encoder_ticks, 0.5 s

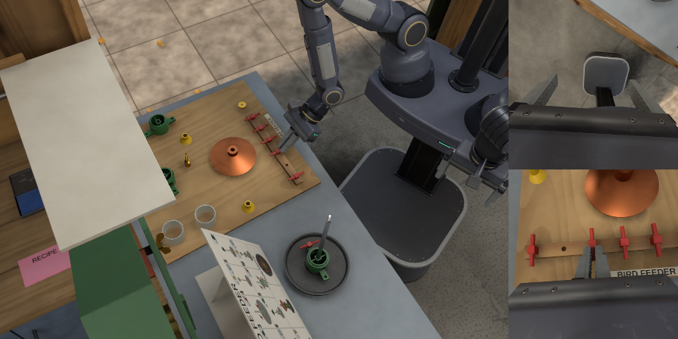R joints 25 46 2 132 17 -49 -27, 431 -319 39, 60 -23 -76, -35 -94 0, 6. L joints -20 15 -3 102 -20 70 24, 413 162 301, 0 0 -100, 0 -100 0, 110. Torso joints 584. Base. Camera 1156 147 1306, -41 -33 -85, -62 78 0
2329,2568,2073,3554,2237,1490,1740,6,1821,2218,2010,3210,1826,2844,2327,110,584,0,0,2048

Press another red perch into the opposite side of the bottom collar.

2273,2485,2081,3576,2328,1543,1700,0,1822,2218,2009,3209,1826,2844,2326,110,584,0,0,2048
